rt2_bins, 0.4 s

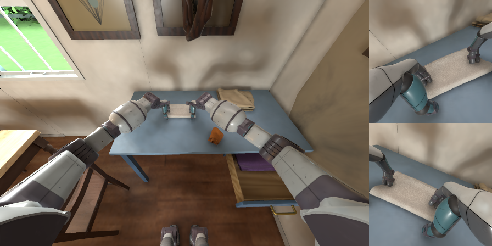R 790 -57 835, -6 21 -98, 100 -1 -7, 62, tips 21 17 153, 30 99 154, 6 100 155. L 794 136 835, -7 -20 -98, -100 1 7, 62, tips 21 -17 153, 30 -99 155, 6 -99 154. Base. Head 0 50. Camera 104 0 1544, 64 0 -77, 0 -100 0

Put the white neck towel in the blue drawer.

0 106 128 128 128 128 128 123 128 128 128 128 128 128 128 128 128 106 128 128 128 128 128 121 128 128 128 128 128 128 127 128 128 128 128 128 128 128
